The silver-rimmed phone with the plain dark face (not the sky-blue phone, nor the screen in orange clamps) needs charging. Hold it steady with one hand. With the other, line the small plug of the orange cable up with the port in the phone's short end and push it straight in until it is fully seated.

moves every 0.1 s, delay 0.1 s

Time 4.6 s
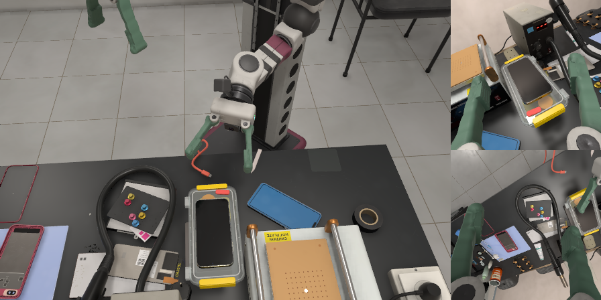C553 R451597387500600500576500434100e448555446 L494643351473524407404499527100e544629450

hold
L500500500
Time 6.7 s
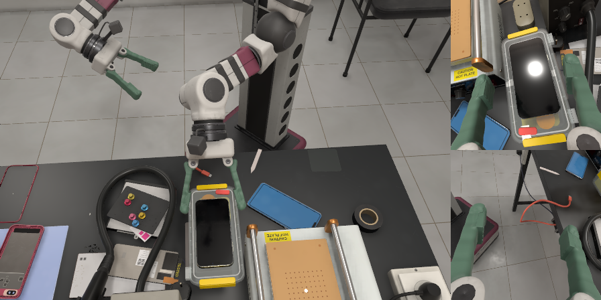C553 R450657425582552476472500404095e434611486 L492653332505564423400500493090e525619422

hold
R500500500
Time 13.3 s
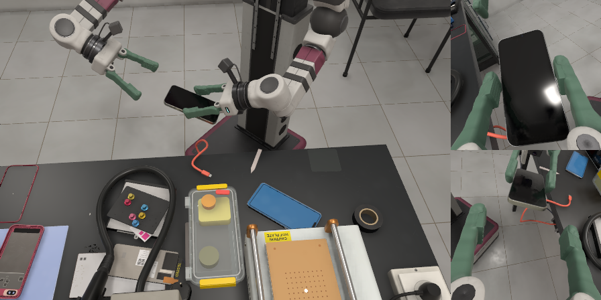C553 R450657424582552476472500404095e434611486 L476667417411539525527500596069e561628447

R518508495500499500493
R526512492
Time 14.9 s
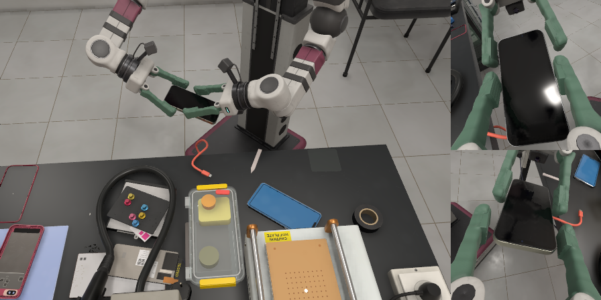C553 R469667419583551478474500403083e445613481 L476667417411539525527500596069e561628447

R500499501500500500460
R500500501500500500490 L500500500500500500500
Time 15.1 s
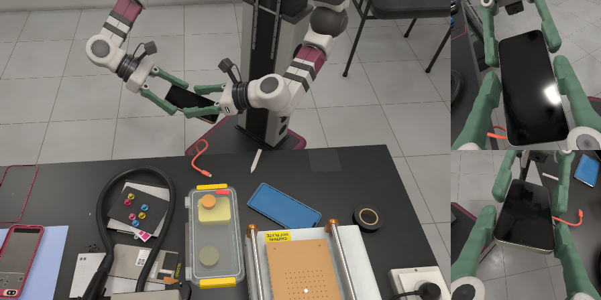C553 R469666419583551478474500403072e445613481 L476667417411538525527500596069e561628447

R500500501500500500490
R500500500500500500490
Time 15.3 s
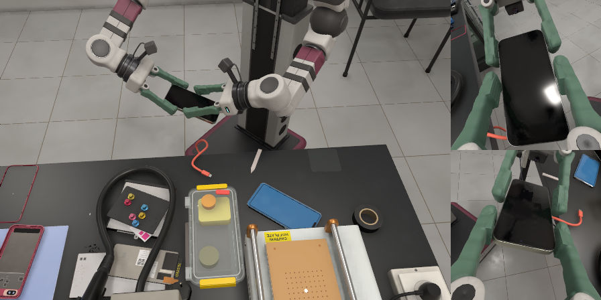C553 R469667419583551478474500403072e445614481 L476667417411538525527500596069e561628447

hold
hold
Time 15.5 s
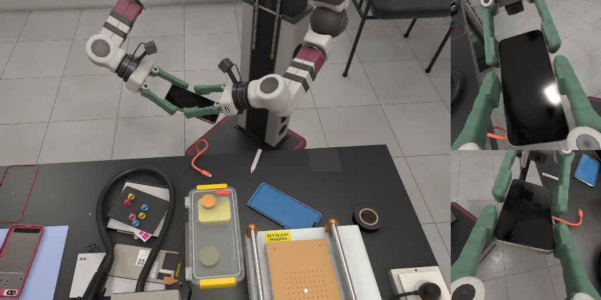C553 R469667419583551478474500403071e445614481 L476667417411538525527500596069e561628447

hold
hold
L500500500500500500515
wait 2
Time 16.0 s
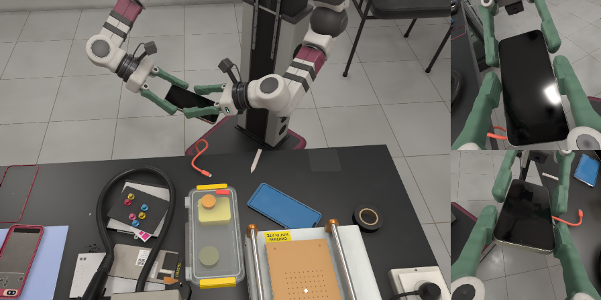C553 R469667419583551478474500403071e445613481 L476667417411538525527500596069e561628447

hold
hold
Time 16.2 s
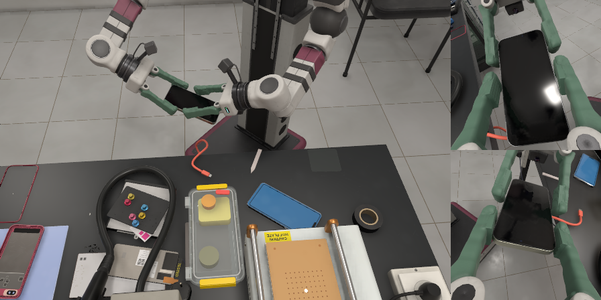C553 R469667419583552478474500403071e445613481 L476667417411538525527500596072e561628447

hold
hold
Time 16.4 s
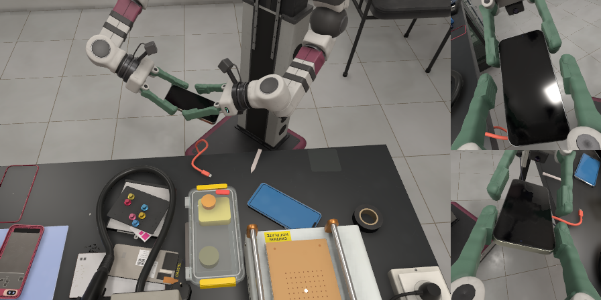C553 R469667419583552478474500403071e445614481 L476667417411538525527500596084e561628447

hold
L505498499
L513493497
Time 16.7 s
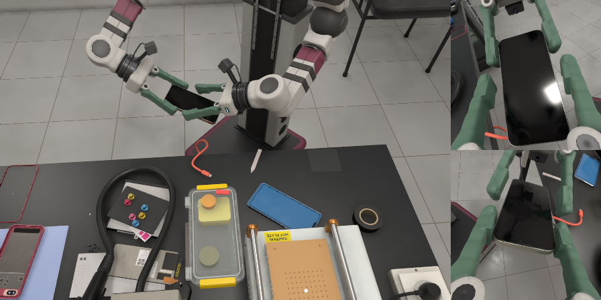C553 R469667419583552478474500403071e445614481 L476667417411538525527500596084e561628447

R500499501 L521489494
L525487491500499499500
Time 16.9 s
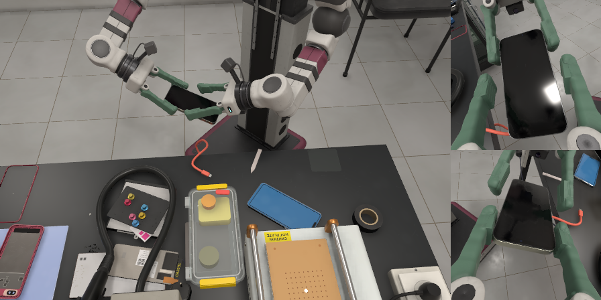C553 R469667419583552478474500403071e445613481 L479665416411539525527500596084e563628447

L522491488502496494494
L513498483506491487500
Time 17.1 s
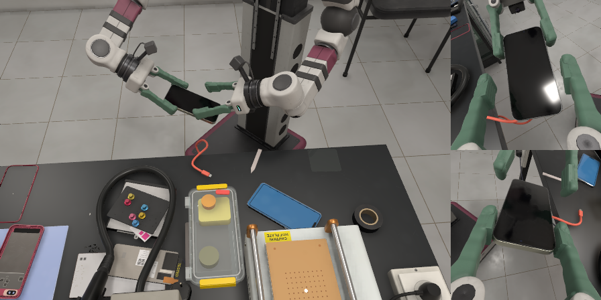C553 R469667419583552478474500403071e445614481 L484663414411539524526500596084e568626446

L506503479508487482488
L504505478508485481500
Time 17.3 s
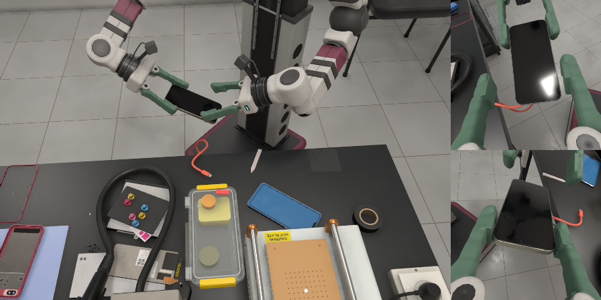C553 R469666419583552478474500403071e445614481 L488662410414547521520494598084e572625444

L504506478509483481484
L504505478511482481500
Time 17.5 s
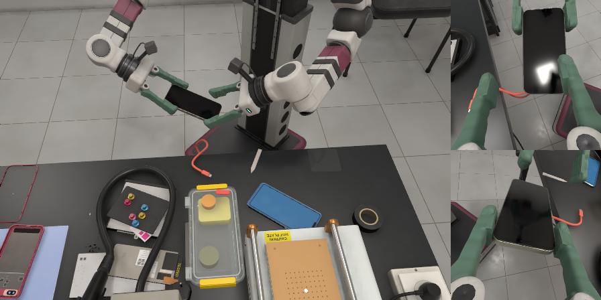C553 R469667419583552478474500403071e445614481 L489663405420558514507486599074e573624441

L505506479512481482494
L504507480513479483500
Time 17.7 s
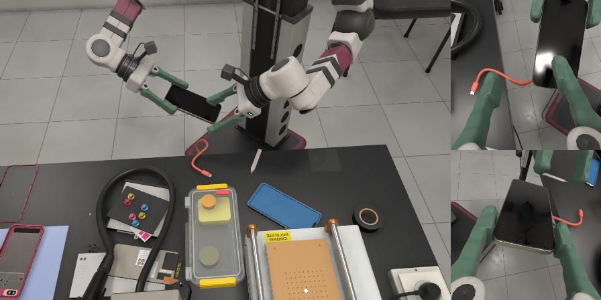C553 R469667419583552478474500403071e445614481 L489664400428568509491478597066e573624436

L503507481515476483492
L502508482516473482500
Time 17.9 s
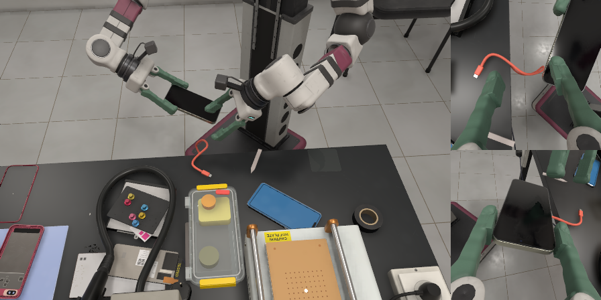C553 R469667419583552478474500403071e445614481 L490666396436577505473471592060e571623432

L501509484517470482491
L500509485517468483500
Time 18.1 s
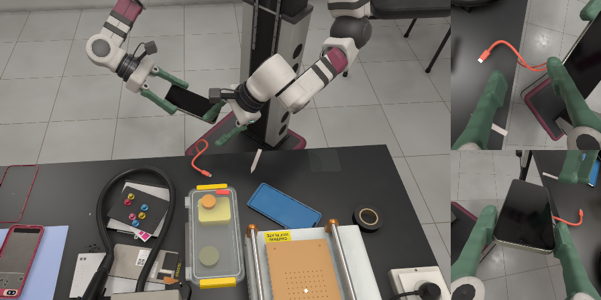C553 R469667419583552478474500403071e445614481 L491668392446584503451466580053e567623427

L499509487516466484492
L498508489516464484500
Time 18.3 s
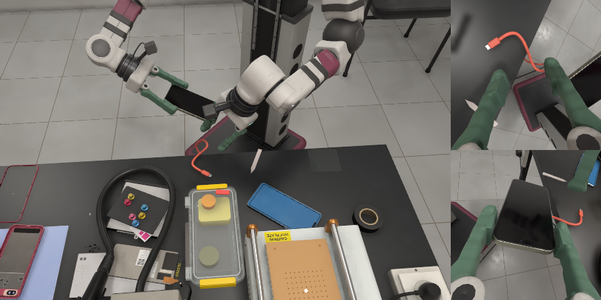C553 R469667419583552478474500403071e445614481 L491670388457590503429464561047e562622423

L497507491515463486491
L496506492514461487500
